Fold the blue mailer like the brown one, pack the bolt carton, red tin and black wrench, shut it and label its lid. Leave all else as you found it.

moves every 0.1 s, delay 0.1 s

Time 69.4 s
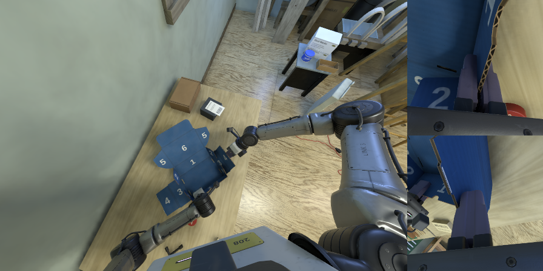C569 R536686293456585470570553548000e616592294 L495709241488598517555521419003e430659192

R520490516502495500524
R505484511506486499500e500486505
R494485506510476498532e489486513
R486487504512471498500e482488517
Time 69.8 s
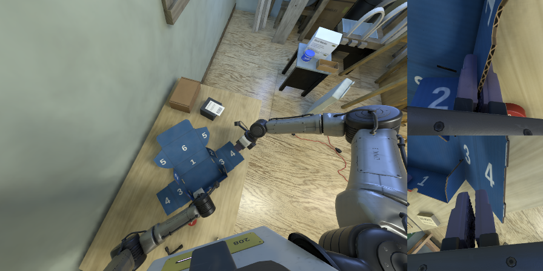C569 R546684301459586469565551557010e621590291 L495709241488598517555521419003e430659192

R485489502512471497525
R483491501512471497500
R482494500512470498519
R479500498512470498500
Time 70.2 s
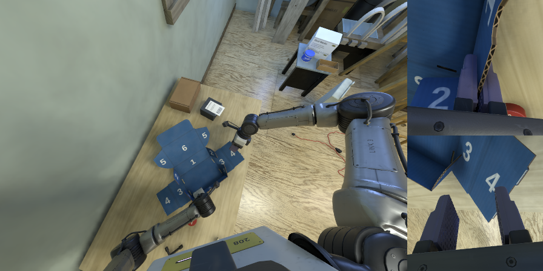C569 R540679302474592471539538584042e613586299 L495709241488598517555521419003e430659192

R476505497511471498517e465499518
R474508496511471498500
R473510496512471498519
R472512494512471498500e463512510
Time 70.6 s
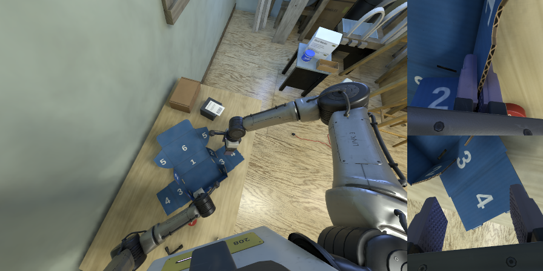C569 R530680301490598480493519598070e599585306 L495709241488598517555521419003e430659192

R472513495512471498515e466517506
R475518496511474498500
R480523497509479498500
R488526498505488499500
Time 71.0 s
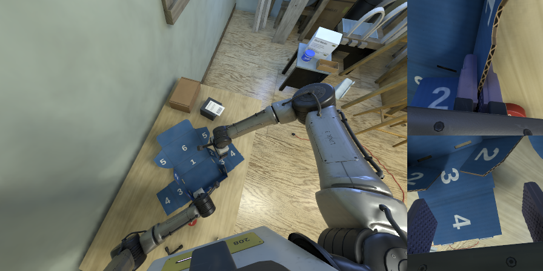C569 R519685299498600494457505590094e583591309 L495709241488598517555521419003e430659192

R495525499502496500500
R500516500
R501506500500500500500
hold
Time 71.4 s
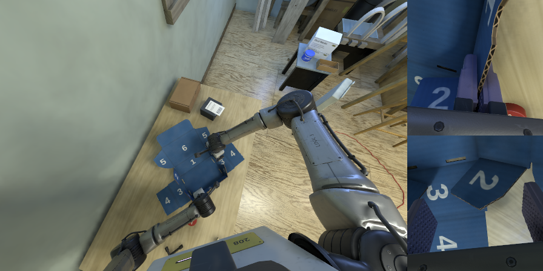C569 R515696298500600500444500583094e577598309 L495709241488598517555521419003e430659192

hold
R502505496
R504510491500501500500e506512494 L500501500499500499500
R507506486e514515492
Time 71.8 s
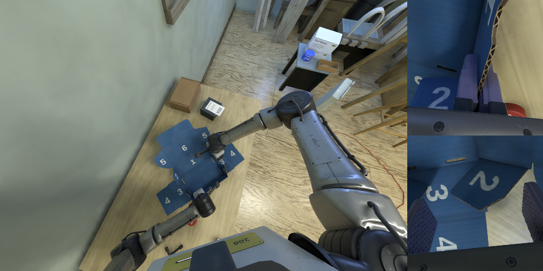C569 R515697298500600500444500583094e577598308 L495709241488598517555521419003e430659192

R510499485e516509494 L499501500499500499500
R512497484 L499501500499500499500
R512499482 L499501500499500499500
R512502481 L499501500499500499500
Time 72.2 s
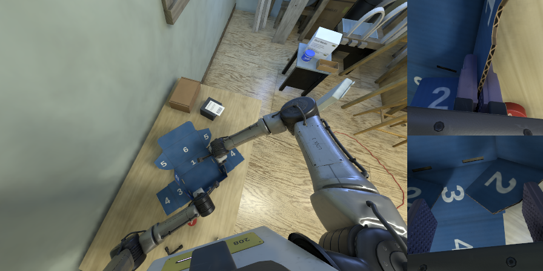C569 R519698292500600500444500583094e582602306 L495709241489598516555519419003e429659193

R512504482 L499501499499500499500
R508505489 L498501499499500499500
R503505495 L498501499499500499500
R498505497 L498501499498500499500
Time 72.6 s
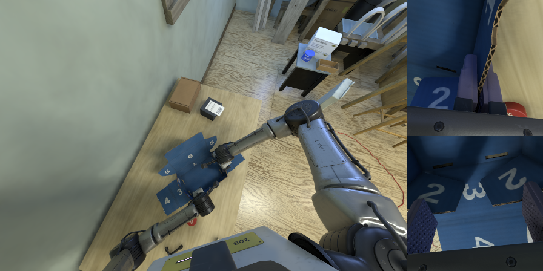C569 R523699285500600501444499583093e586604304 L495709241490598515555518418003e429659193

R496505495 L498501499499500499527
R496505495 L498501499499500499500
hold
hold
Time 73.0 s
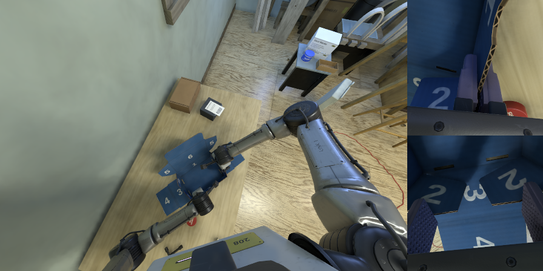C569 R522699285500600501444499583093e586605304 L494709241491599513555516418003e429658193

hold
hold
hold
hold
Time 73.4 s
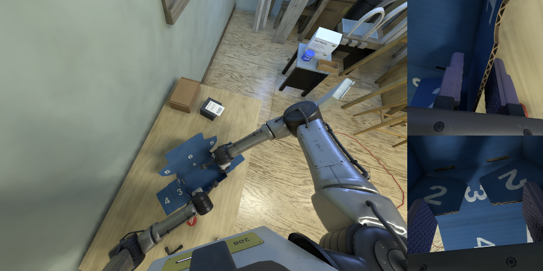C569 R522699284500600501445499583093e586605304 L494709241491599513555516418029e428658193

L500497499
L500486498
L498475496500498500496
L484469490500488499500
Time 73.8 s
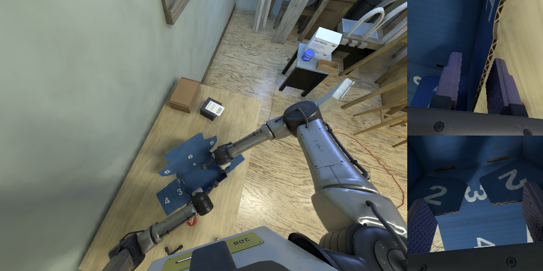C569 R522699284500600501445499583093e586605304 L494708241491599513555515418030e428658192

L468471485499477498491
L457481482499471497500
L453491482499469497486
L452496483499467497500
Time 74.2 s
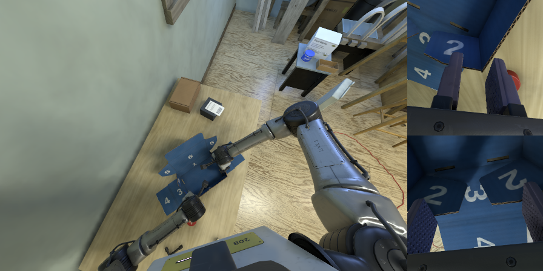C569 R522699284500600501444499583093e586605304 L483696236491599510576513436023e422656182

L452498484499467497495e475481464
L455501487499468496500
L457503490499468496497
L460505492499467497500
